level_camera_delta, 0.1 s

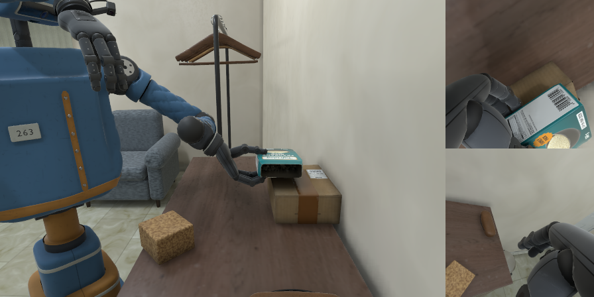R -228 22 548, 0 100 0, 66 0 -75, 96, tips 17 -13 122, 29 106 124, 6 107 125, -18 107 121. L 101 264 738, 100 2 6, 1 -100 4, 41, tips 18 -16 124, 26 -73 125, 6 -73 125, -15 -73 121. Camera 387, -1 28 96, 100 4 0

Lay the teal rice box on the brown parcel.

R500500500500500500500 L502509499508501498485t503458486i498526492m500516495r500505499
